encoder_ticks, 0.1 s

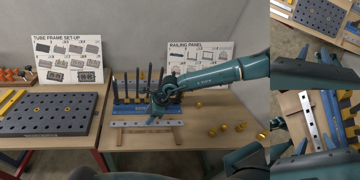R joints 96 58 -124 112 -95 43 -13, 422 -214 74, 14 30 -94, 92 -40 1, 54. L joints 138 71 -117 130 -81 82 47, 386 268 332, 34 -6 -94, -17 -99 0, 43. Torso joints 414. Base. Head -21 42. Camera 107 -30 568, 69 -26 -67, -35 -94 0
3138,2705,633,3327,970,2534,1900,54,3621,2860,718,3526,1123,2979,2580,43,414,0,0,2048,1812,2526

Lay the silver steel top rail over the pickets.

3129,2706,641,3313,1013,2531,1817,54,3621,2860,718,3526,1123,2979,2580,43,414,0,0,2048,1813,2526
